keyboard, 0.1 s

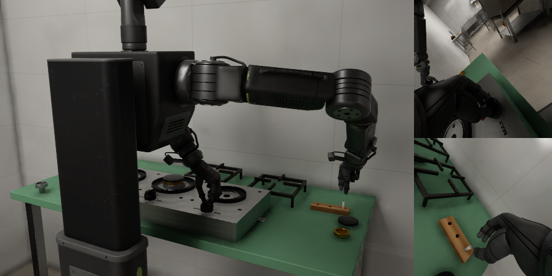R 435 437 1156, 0 100 0, 14 0 99, 18, tips 12 24 104, 20 55 105, 5 55 105, -8 34 56, -18 33 50. L -1 428 1050, 0 100 -1, -90 1 43, 7, tips 12 -28 104, 20 -47 106, 5 -48 105, -8 -36 47, -18 -35 42. Base. Camera 521, 0 22 97, 100 1 0

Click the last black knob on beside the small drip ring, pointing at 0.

L> f1 x7
